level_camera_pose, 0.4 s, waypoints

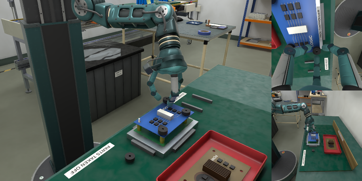R 99 342 619, 0 100 0, -21 0 98, 36, tips 0 -27 153, 22 13 152, -23 13 153. Base. Camera 428, 0 46 89, 100 0 0
R525585405500600500479500598036t500500500i500500500m500500500 B500500500

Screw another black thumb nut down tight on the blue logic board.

R525586405500600499430501571026t500505500i497498501m505497500
